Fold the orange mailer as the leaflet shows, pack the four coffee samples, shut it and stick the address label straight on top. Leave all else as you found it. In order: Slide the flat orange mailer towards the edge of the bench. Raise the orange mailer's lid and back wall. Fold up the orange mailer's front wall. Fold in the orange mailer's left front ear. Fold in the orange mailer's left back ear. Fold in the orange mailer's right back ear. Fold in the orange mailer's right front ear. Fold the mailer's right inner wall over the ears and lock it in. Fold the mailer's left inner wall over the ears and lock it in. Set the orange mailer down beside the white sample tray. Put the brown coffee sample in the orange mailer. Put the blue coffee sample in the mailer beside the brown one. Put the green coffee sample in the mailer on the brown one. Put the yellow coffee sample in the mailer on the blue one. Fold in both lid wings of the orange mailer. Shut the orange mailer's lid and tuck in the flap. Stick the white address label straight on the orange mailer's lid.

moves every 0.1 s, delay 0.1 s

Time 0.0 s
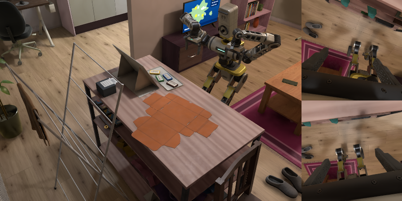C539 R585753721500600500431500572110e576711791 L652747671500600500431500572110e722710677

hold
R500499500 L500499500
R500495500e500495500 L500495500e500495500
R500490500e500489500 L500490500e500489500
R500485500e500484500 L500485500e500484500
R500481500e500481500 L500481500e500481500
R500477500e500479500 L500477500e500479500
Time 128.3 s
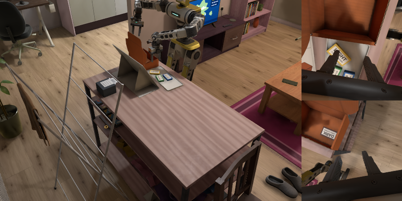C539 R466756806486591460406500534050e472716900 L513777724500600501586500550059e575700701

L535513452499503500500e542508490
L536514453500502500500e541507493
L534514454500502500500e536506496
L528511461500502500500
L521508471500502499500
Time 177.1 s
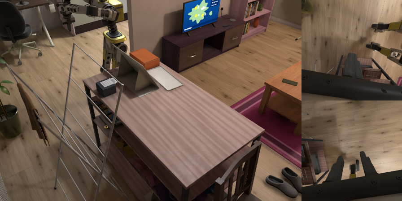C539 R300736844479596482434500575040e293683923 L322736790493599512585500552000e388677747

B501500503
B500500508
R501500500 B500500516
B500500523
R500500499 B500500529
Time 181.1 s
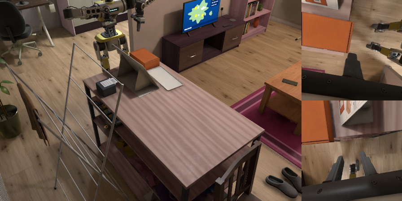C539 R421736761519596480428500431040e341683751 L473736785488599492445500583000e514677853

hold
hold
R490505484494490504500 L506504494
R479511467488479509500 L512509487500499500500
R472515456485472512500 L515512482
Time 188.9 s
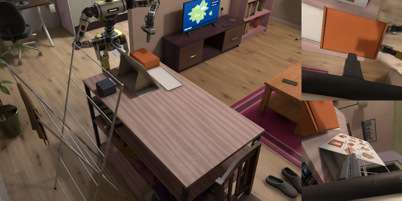C539 R438763763561503421502400497000e342760769 L494751763489599492441500581000e510690838

R548503524e551519517
R550503518500500499500e551514518
R552504512501502498500e552509520
R552505507501504497500e552504522
R552505501501505496500e550499522
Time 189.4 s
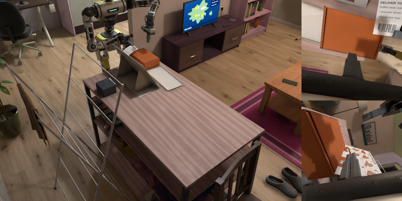C539 R464765774560503420501400497000e371770780 L494751763489599492441500581000e510690838

R550505497501506496500e548495521
R541505495501505497500
R531504496501503498500
R516502497
R505501498
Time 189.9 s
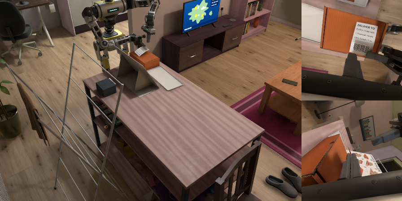C539 R489768774551500414494400496000e395767791 L494751763489599492441500581000e510690838

R500501499
hold
hold
hold
hold
R499501500
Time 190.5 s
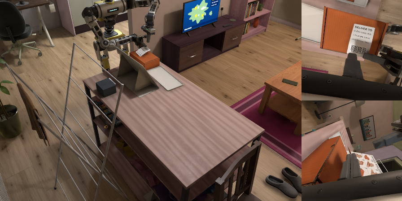C539 R490768773552500414494400496000e395767791 L494751763489599492441500581000e510690838

hold
hold
hold
R500505499501500499500 L488510496502500498500
R499510499502500498500 L474521492503500496500
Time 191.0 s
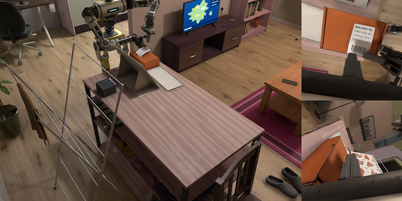C539 R489768773552500414494400496000e395768791 L494752762489599492441500581000e510690838

R497512498502500498500 L465529489504500494500
R497512498502500497500 L464530489504500494500
R498513499 L469526490504500495500
R499512499501500498500 L477519493503500496500
L488510497
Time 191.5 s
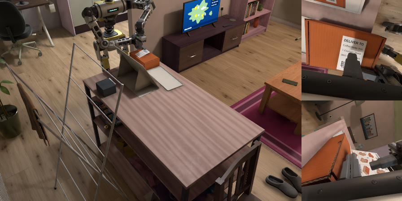C539 R488775772552501414490401493000e393769792 L477766757499600500441500581000e499695826

R500503500 L496503499
hold
hold
L499515498
L498529497
L498529498
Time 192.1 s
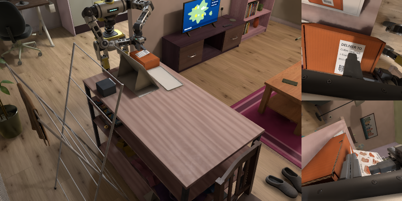C539 R488776772552501414489401492000e393769792 L474770756500600500441500581000e496697823

L500520499
L501512500
L501508500
hold
R500502500 L500505500
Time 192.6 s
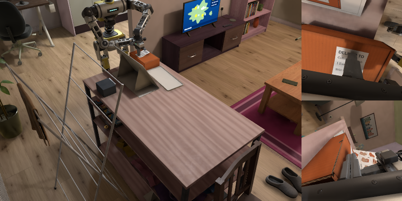C539 R488776772552501414489401492000e393769792 L474779756500600500441500581000e495703821

hold
hold
R500500500500500500514
R500497500
R503502503
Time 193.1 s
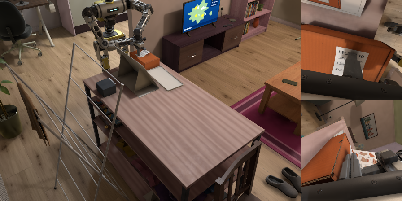C539 R488774772552500414488401492013e393769792 L474779756500600500441500581000e495703821

R506501507
R510499514
R514497521 L501503501
R510491525 L503496502
R502486522 L507489506
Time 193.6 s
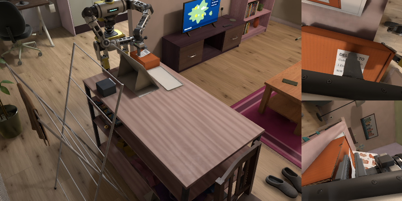C539 R492774777552502415489401492014e397769795 L474780756500600500442500581000e495703821

R498485518 L514489511
R496488512 L520496515
R498494506 L516506511
L507511505
L501511501
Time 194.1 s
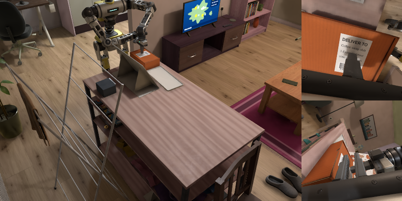C539 R491767786552501414489401492014e399769799 L482778761500600500441500581000e502701827

L500508500
hold
R500500499 L501503500
L504497502
L508490506
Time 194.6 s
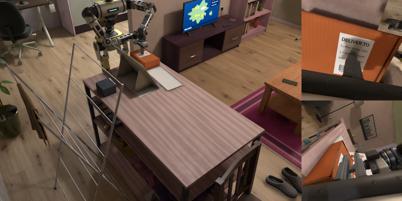C539 R491767785552501414489401492014e399769799 L482780761500600500441500581000e502701827

L515489511
L520496515
L515506511
L507511505
L501511501
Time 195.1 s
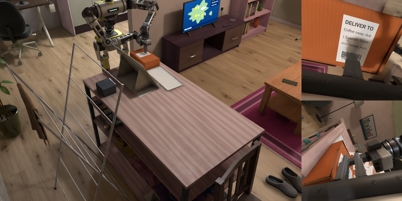C539 R491767785552501414489401492014e399769799 L489779767500600500441500581000e507700833

L500508500
hold
L500505500
hold
hold
R497493503e501498497 L500491500499500501540e501492502
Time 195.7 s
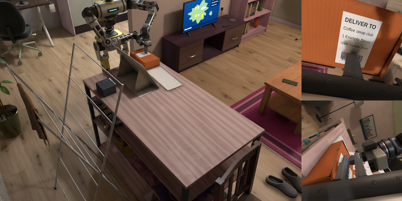C539 R491767785552501414489401492014e399769799 L489780767500600500441500581000e507701832

R493485506500500500540 L501477499498500503540
R491480508500500500540 L501464496497500504540
R491480509500500500537 L501459494497500504540
R492481508 L504458490497500504531
R493483507 L505461488497500505500
